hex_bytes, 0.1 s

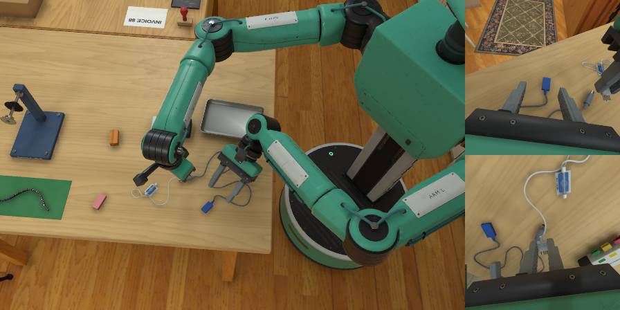R -114 1006 475, 13 98 16, -78 0 62, 17. L 1 1002 418, -51 65 -56, -74 0 67, 56. Camera 1930, 3 88 47, 100 -3 0

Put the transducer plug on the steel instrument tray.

6DF8328317F17F97E0FFF8107B67578008008007D6
